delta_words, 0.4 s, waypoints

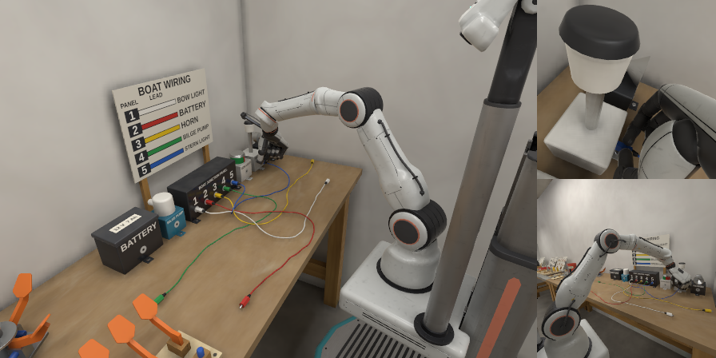R -41 608 1328, -31 95 -1, 49 17 85, 0, tips 23 52 155, 26 78 158, 9 64 89, -14 61 79, -32 59 72. Base. Camera 1459, -1 46 89, 100 3 0

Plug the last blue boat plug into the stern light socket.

R left 9 up 1 away 3 tipaway 0t506524487i505477485m500500500r500500499l501500500 B500500500
